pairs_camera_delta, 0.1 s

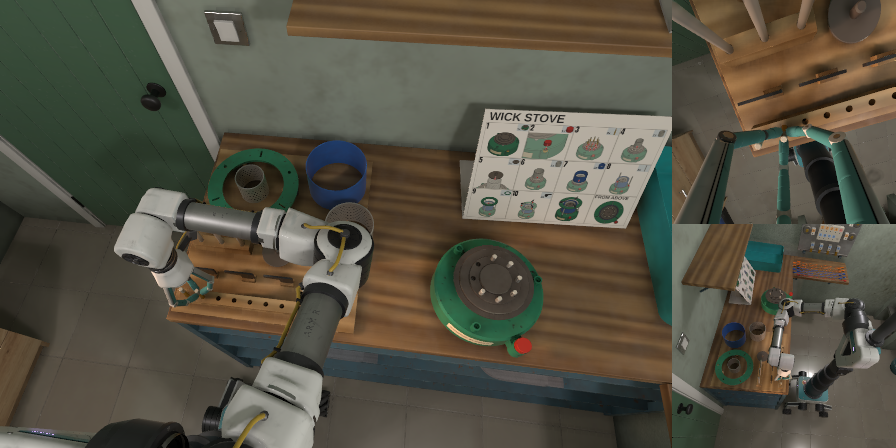R -332 163 1014, 4 45 89, 58 72 -39, 6, tips 0 -9 199, 8 5 199, -8 5 199. Base. Camera 1893, -4 -45 -89

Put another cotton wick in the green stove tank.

position x=+0 y=-7 z=-16 grip=-6 thumb thumb_x=+0 thumb_y=+5 thumb_z=-2 index index_x=-7 index_y=-4 index_z=-3 middle middle_x=+7 middle_y=-5 middle_z=-3 | base forward=+0 left=+0 turn_left=+0.0
